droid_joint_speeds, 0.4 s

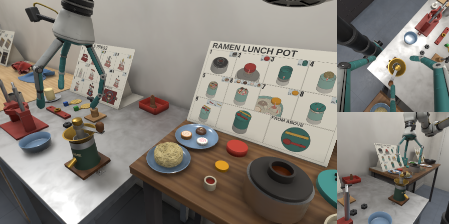R joints 73 37 -87 139 85 -79 90, 299 31 243, -22 25 -94, 96 21 -16, 115, tips 0 -64 200, 55 32 199, -55 32 200. Torso joints 486. Camera 84 -437 441, 72 51 -47, 58 -81 0

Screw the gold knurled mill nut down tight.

[0.00, 0.08, 0.08, 0.02, 0.14, 0.05, -0.21, 0.34, 0.000, 0.000, 0.000, 0.000, 0.000, 0.000, 0.000, 0.000, 0.000, 0.000]
